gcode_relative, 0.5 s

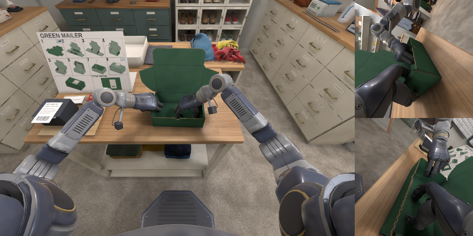R 490 -45 17, 1 0 -100, 10 99 0, 45, tips 15 16 124, 24 78 125, 6 75 125, -10 42 59, -22 40 54. L 514 111 42, 45 -16 -88, -2 98 -19, 11, tips 14 -35 122, 23 -61 124, 6 -62 123, -10 -44 56, -22 -42 51. Base. Head 0 54. Camera 99 0 543, 59 0 -81, 0 -100 0

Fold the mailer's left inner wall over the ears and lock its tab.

T1 G91 G1 X0.0 Y0.0 Z0.0 A0.0 B0.0 C0.0 S30.4
T1 M100 (thumb) 0.6 1.8 -0.1
T1 M100 (index) -0.1 1.1 -0.1
T1 M100 (ring) 0.0 -1.0 0.4
T2 G91 G1 X0.0 Y0.0 Z0.0 A0.0 B0.0 C0.0 S0.2
T2 M100 (thumb) -0.7 -0.4 1.0
T2 M100 (index) 0.2 1.5 0.7
T2 M100 (middle) 0.3 0.6 0.8
